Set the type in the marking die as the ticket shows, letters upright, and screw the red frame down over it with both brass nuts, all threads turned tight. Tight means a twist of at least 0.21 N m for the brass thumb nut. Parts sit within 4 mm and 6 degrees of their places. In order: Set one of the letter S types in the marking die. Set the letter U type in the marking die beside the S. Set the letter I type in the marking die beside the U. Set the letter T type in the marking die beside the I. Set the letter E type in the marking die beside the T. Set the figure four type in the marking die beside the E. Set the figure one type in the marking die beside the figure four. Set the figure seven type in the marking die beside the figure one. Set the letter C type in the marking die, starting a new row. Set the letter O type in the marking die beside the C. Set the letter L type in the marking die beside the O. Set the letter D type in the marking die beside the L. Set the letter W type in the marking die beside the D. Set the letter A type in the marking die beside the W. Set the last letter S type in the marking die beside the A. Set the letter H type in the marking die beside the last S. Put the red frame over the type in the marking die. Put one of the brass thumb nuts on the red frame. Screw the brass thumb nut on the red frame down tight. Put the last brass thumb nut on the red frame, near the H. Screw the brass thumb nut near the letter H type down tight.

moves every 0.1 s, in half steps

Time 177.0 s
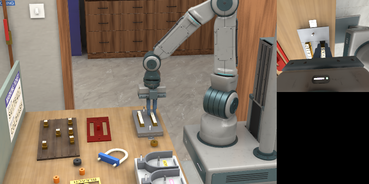C522 R511675613500600500599500513012e576557606

hold
hold
R500500498500500500510
R500500498500500500509
R500500500
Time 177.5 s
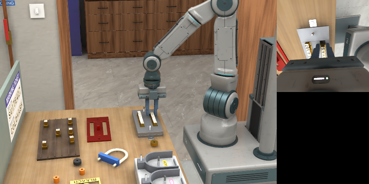C522 R511675613500600501599500513021e576557606

hold
R500486500
R498464500
R484444490498490500500
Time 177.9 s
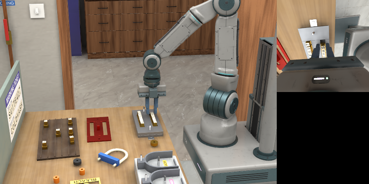C522 R511671613500600501599500513021e579557609

R461434473498472500500
R429446452500452500500
R407472438500438500500
R394492428500430500500
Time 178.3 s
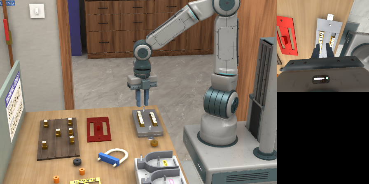C522 R499661604500600500591500542021e574557603

R386498425502424500500
R386500425500422500500
R384502425500422500500e402540396
R384502425498422500500e408544424
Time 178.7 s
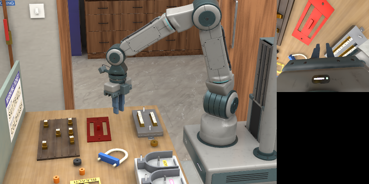C522 R475661589500600501557499582021e552562575

R386502423498422500500
R386502423498422500500
R384500425500422502500
R388502427500426502500
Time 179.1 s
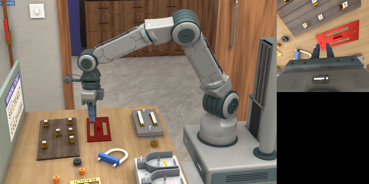C522 R455661574501600500511500599021e534573566

R397508434500434500500
R419518448498450500500
R447530467498472502500
R472528483500490502500e476528487
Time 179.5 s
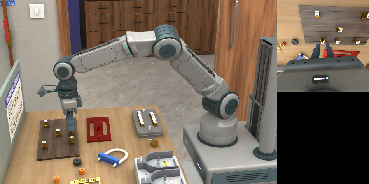C522 R436664561501600500470500595021e519584563

R490516494500498502500e490514490
hold
hold
hold
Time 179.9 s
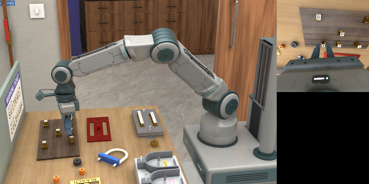C522 R434667560500600500468500595021e518586561

hold
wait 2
R510508504500498500500
R520518508500496500500
R520526508
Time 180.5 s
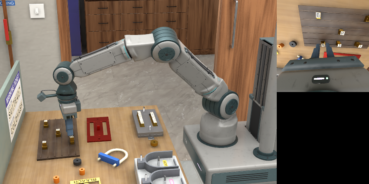C522 R435669561500600500467500594021e519584562

R514530506500498500500
R506530502
R502524500
R500514500
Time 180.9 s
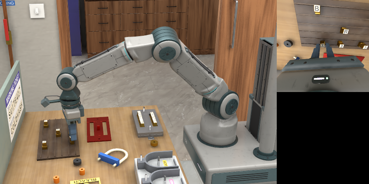C522 R437674562500600500466500594021e519585561

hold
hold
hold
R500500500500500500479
